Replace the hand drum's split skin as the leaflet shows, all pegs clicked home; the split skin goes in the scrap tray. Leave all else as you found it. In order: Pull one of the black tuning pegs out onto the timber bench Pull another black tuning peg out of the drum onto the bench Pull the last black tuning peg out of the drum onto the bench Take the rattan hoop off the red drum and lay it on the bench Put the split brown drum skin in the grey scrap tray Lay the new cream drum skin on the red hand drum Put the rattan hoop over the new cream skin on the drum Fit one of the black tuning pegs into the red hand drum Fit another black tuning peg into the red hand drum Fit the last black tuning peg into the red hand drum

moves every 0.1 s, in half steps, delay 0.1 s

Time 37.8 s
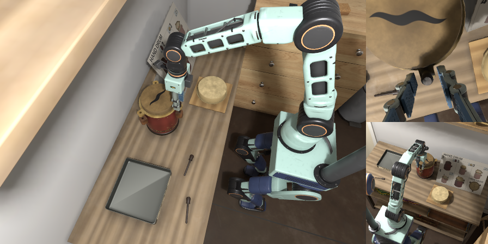C561 R494687373499600500534500594037e574585354

hold
R500500500
hold
hold
hold
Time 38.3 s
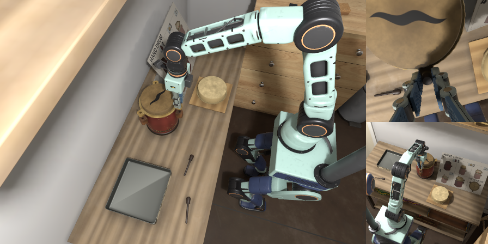C561 R494687373499600500534500594018e574585354

hold
hold
R500498500500528500500
R500498500500554500500
R501496498500562500500
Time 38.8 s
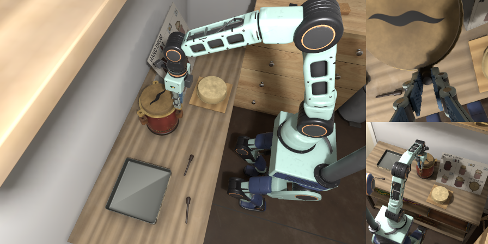C561 R494687373500600500541500591017e574585354

R501494498500554500500
R501494498500502500500
R501492498500444500500
R500490500500418500500
R502490501500414500500
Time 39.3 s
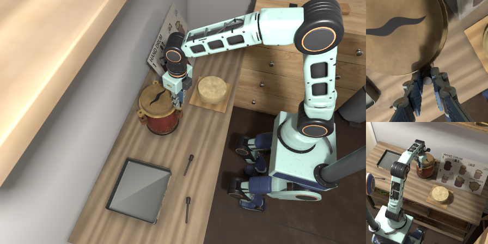C561 R494686373499600501553500585017e574585353

R502490501501414498500
R502490501501426498500
R501492498500488500500
R501492498500550500500
R501490498500580500500
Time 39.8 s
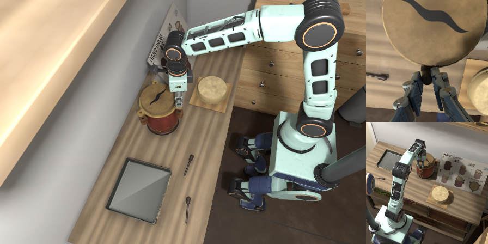C561 R494685373499600501504500600017e575585354

R500490500498588499500
R502490501497588501500
R503492499498572499500
R501490498500502500500
R502490501503430499500
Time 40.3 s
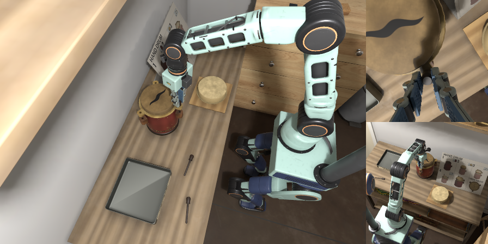C561 R494684373499600500567500575017e575584352

R502490501502396501500
R503486499500390500500
R502486501501390498500
R503488499501390498500
R501490498501388498500
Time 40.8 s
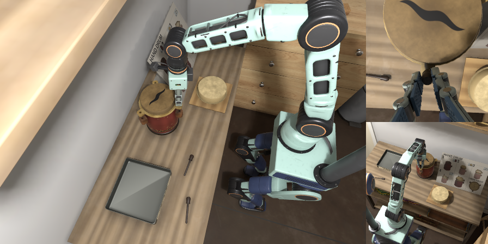C561 R494682373499600500476500597017e576584355

R501488498503388499500
R501490498502390501500
R502490501500406500500
R502490501500482500500
R500490500500564500500
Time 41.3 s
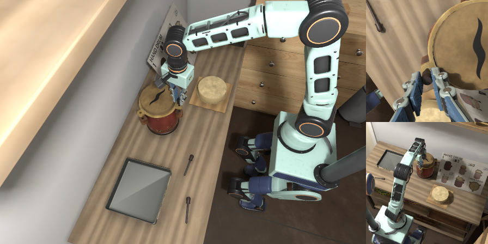C561 R494681374500600500409500541017e577584358

R501490498500602500500
R501490498500610500500
R503490499498610499500
R502490501497610501500
R502490501500612500500
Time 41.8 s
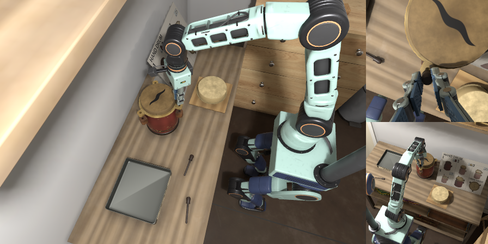C561 R494680373500600500481500598017e577584354

R500490500500610500500
R501490498498610499500
R502490501497596501500
R503490499500520500500
R502490501503434499500
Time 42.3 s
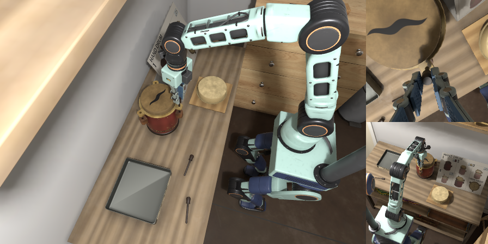C561 R494679373500600500565500576017e576584352

R503490499503396499500e505500518
R500490500500388500500
R500492500500388500500
R500494500500390500500
R500494500502388501500
